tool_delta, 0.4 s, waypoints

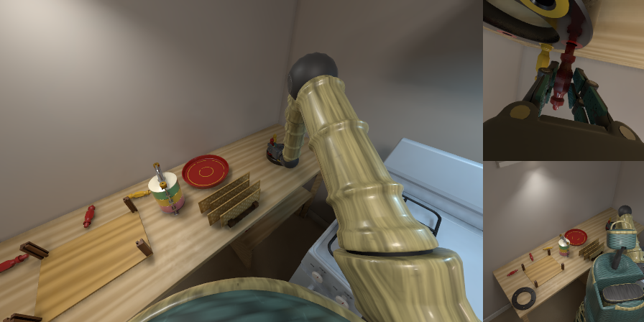R 200 604 857, -23 29 93, -97 -4 -23, 28. Base. Head -8 40. Camera 700, 0 64 76, 100 0 0

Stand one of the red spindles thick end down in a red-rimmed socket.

R519501505500500500472 B500500500
